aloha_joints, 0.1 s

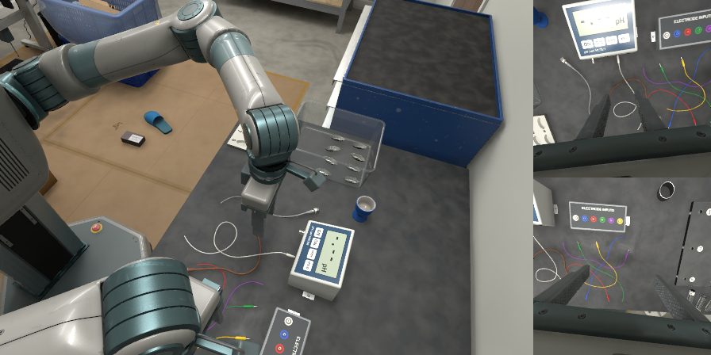R joints 115 15 -103 61 -66 97 -135, 717 -104 210, 0 0 -100, 0 -100 0, 128. L joints 115 27 -107 75 -68 91 -130, 698 188 159, 0 0 -100, 8 -100 0, 49. Torso joints 528. Camera 829 -142 760, -23 57 -79, 90 43 5
[2.003, 0.470, -1.867, 1.313, -1.180, 1.583, -2.275, 0.38, 2.009, 0.261, -1.792, 1.071, -1.155, 1.686, -2.354, 1.00, 0.528]

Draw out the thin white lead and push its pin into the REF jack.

done
